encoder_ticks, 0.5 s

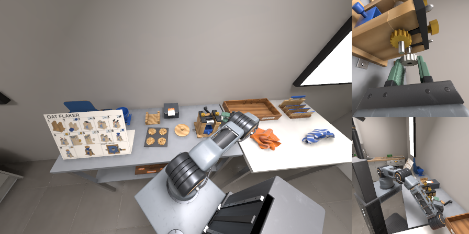R joints 98 76 56 64 110 -39, 153 -505 114, 91 41 -8, 13 -11 99, 33. Torso joints 577. Base. Head -44 49. Camera -5 112 742, 47 -46 -76, -70 -72 0
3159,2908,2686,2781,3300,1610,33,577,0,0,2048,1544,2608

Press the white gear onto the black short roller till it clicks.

3147,2878,2746,2770,3278,1600,0,577,0,0,2048,1543,2608
